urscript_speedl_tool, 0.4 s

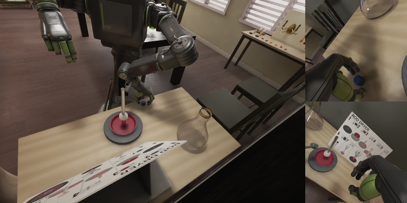R -262 291 471, -1 100 0, 54 1 -84, 19, tips 15 30 124, 24 64 125, 6 64 125, -10 40 66, -21 39 59. L 28 600 574, 0 100 0, -100 0 -5, 41, tips 15 -19 124, 23 -75 125, 6 -76 125, -10 -40 66, -22 -39 59. Base. Camera 1379, 10 71 70, 99 -13 0

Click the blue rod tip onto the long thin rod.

speedl(in_tool([0.000, -0.001, 0.000, 0.00, 0.00, 0.00]), a=5) # right
rq_move(202) # right
set_thumb([0.000, 0.000, 0.000]) # right
set_index([0.000, 0.000, 0.000]) # right
set_middle([0.000, 0.000, 0.000]) # right
set_ring([0.000, 0.000, 0.000]) # right
set_little([0.000, 0.000, 0.000]) # right
speedl(in_tool([0.002, 0.001, 0.007, 0.00, 0.00, 0.00]), a=5) # left
rq_move(145) # left
set_thumb([0.000, 0.000, 0.000]) # left
set_index([0.000, 0.000, 0.000]) # left
set_middle([0.000, 0.000, 0.000]) # left
set_ring([0.000, 0.000, 0.000]) # left
set_little([0.000, 0.000, 0.000]) # left
set_base([0.000, 0.000, 0.000])
